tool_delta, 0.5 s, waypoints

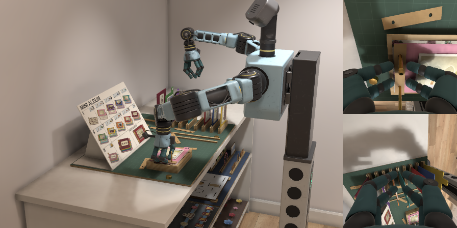R 122 599 2436, 17 98 -10, 85 -20 -49, 9, tips 19 -12 131, 19 13 131, -19 13 131, -19 -13 131. L -35 811 1790, 0 100 1, 36 -1 93, 21, tips 19 19 109, 19 -18 109, -19 -18 109, -19 19 109. Base. Camera 1669, 0 32 95, 100 0 0

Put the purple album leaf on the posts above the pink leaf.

R500500500500500500499t500500500i500499500m500499500r500500500 L502500369501500500501t500500500i500500500m500500500r500499500 B500500500
